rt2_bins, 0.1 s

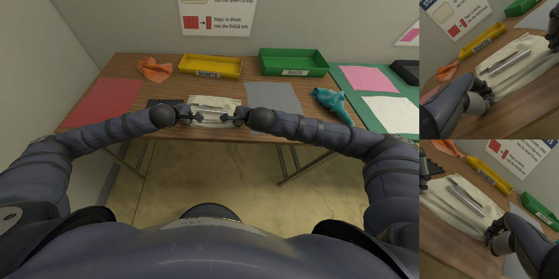R 509 -93 862, 11 9 -99, 99 5 11, 0, tips 15 46 120, 20 59 125, 5 56 123, -12 55 121, -28 57 109. L 506 116 862, 11 -9 -99, -99 5 -11, 0, tips 16 -47 120, 22 -57 125, 4 -56 123, -12 -55 121, -28 -57 109. Base. Head 3 58. Camera 118 3 1351, 53 3 -85, 5 -100 0

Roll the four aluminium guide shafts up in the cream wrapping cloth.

0 129 128 128 128 127 128 255 128 128 128 129 127 128 128 128 128 128 128 128 128 128 128 129 128 128 128 127 128 255 128 128 128 128 128 128 128 128 128 128 129 128 128 129 128 128 128 128 128 128
